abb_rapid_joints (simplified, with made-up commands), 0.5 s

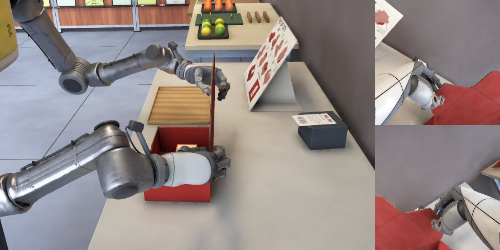R joints 8 12 4 110 55 -52 43, 648 -198 177, 27 92 -28, 96 -28 -1, 13, tips 17 38 133, 24 66 135, 6 67 134, -11 68 131. L joints 11 24 -8 106 61 -40 49, 663 175 178, 20 -94 -28, -98 -21 0, 18, tips 16 -34 134, 25 -69 135, 6 -68 135, -11 -68 131. Torso joints 809. Base. Camera 653 -1010 627, -6 90 -43, 100 5 -3
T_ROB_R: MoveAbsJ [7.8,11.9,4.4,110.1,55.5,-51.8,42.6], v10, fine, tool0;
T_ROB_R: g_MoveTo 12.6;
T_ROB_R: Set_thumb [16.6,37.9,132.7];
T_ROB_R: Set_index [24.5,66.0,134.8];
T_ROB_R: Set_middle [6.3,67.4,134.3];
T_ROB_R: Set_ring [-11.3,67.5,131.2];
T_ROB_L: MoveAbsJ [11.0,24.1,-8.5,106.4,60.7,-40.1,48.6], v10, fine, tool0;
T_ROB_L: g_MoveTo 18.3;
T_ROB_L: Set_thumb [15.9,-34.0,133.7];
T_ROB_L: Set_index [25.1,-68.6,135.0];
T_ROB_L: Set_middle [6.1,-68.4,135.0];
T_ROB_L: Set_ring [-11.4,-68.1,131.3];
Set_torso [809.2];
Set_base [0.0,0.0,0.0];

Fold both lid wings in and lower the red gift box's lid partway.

T_ROB_R: MoveAbsJ [7.5,11.9,3.0,110.6,53.5,-50.4,44.3], v20, fine, tool0;
T_ROB_R: g_MoveTo 7.6;
T_ROB_R: Set_thumb [15.3,33.4,133.9];
T_ROB_R: Set_index [24.4,67.2,134.8];
T_ROB_R: Set_middle [6.3,66.8,135.2];
T_ROB_R: Set_ring [-11.3,66.4,131.2];
T_ROB_L: MoveAbsJ [10.7,22.9,-8.6,106.8,58.3,-40.0,49.8], v20, fine, tool0;
T_ROB_L: g_MoveTo 11.7;
T_ROB_L: Set_thumb [16.2,-38.1,134.5];
T_ROB_L: Set_index [25.2,-64.2,135.9];
T_ROB_L: Set_middle [6.1,-63.2,136.0];
T_ROB_L: Set_ring [-11.3,-63.4,131.3];
